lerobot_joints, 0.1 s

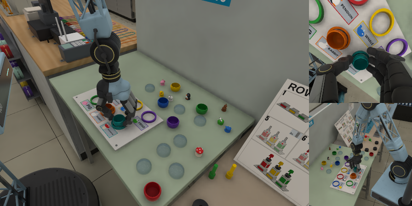R joints 0 30 -8 138 16 11 7, 493 -54 41, 3 -2 -100, 87 -49 3, 43, tips 0 -33 176, 30 26 177, 0 33 178, -30 30 178. Torso joints 530. Base. Camera 381 -567 548, 35 67 -65, 90 -44 2
{"j1.pos": -0.3, "j2.pos": 30.5, "j3.pos": -7.6, "j4.pos": 137.6, "j5.pos": 16.3, "j6.pos": 10.8, "j7.pos": 7.3, "grip.pos": 28, "thumb_x.pos": 0.0, "thumb_y.pos": -33.4, "thumb_z.pos": 175.7, "index_x.pos": 30.3, "index_y.pos": 26.0, "index_z.pos": 176.5, "middle_x.pos": 0.0, "middle_y.pos": 33.0, "middle_z.pos": 178.0, "ring_x.pos": -30.3, "ring_y.pos": 29.6, "ring_z.pos": 177.8, "t1.pos": 530.3, "forward.pos": 0.0, "left.pos": 0.0, "turn_left.pos": 0.0}

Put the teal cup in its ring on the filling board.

{"j1.pos": -1.1, "j2.pos": 28.9, "j3.pos": -8.6, "j4.pos": 137.7, "j5.pos": 15.9, "j6.pos": 12.4, "j7.pos": 7.7, "grip.pos": 33, "thumb_x.pos": 0.0, "thumb_y.pos": -38.4, "thumb_z.pos": 175.8, "index_x.pos": 30.3, "index_y.pos": 32.0, "index_z.pos": 176.5, "middle_x.pos": 0.0, "middle_y.pos": 38.0, "middle_z.pos": 178.0, "ring_x.pos": -30.3, "ring_y.pos": 35.6, "ring_z.pos": 177.8, "t1.pos": 530.5, "forward.pos": 0.1, "left.pos": 0.0, "turn_left.pos": 0.0}
